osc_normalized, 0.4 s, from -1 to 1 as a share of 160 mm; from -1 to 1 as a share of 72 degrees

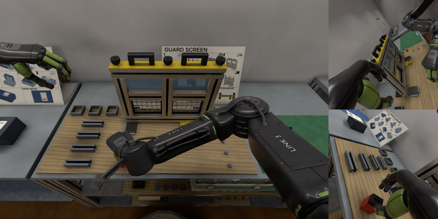R 345 166 104, 13 12 -98, 74 65 17, 37, tips 15 21 125, 24 73 126, 6 73 126, -10 40 67, -21 39 60. L 465 322 342, 12 -32 -94, -32 88 -34, 43, tips 15 -18 125, 24 -76 125, 6 -75 125, -10 -41 66, -22 -39 60. Base. Head 0 49. Camera 101 3 626, 66 0 -75, 0 -100 0

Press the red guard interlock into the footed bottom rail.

[0.008, -0.004, -0.171, 0.000, 0.000, 0.000, 0.24, 0.000, 0.000, 0.000, 0.000, 0.000, 0.000, 0.000, 0.000, 0.000, 0.000, 0.000, 0.000, 0.000, 0.000, 0.000, 0.000, 0.000, 0.000, 0.000, 0.000, 0.000, 0.10, 0.000, 0.000, 0.000, 0.000, 0.000, 0.000, 0.000, 0.000, 0.000, 0.000, 0.000, 0.000, 0.000, 0.000, 0.000, 0.000, 0.000, 0.000, 0.000, 0.000]
